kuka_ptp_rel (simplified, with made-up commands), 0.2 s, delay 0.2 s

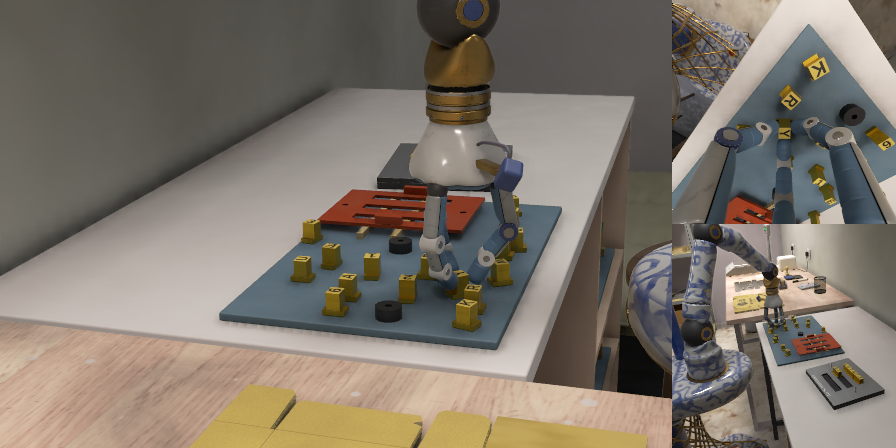R joints -43 17 -7 114 3 49 23, 379 242 37, 0 0 -100, 98 21 0, 17, tips 0 -15 147, 15 9 147, -15 9 147. Torso joints 462. Base. Camera 165 1185 395, 32 -90 -31, -94 -33 -3

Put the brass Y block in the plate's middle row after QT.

GRIP(0.0)
SET_index({index_x 1.7, index_y -0.2, index_z 0.4})
SET_middle({middle_x -1.1, middle_y 0.1, middle_z 0.2})
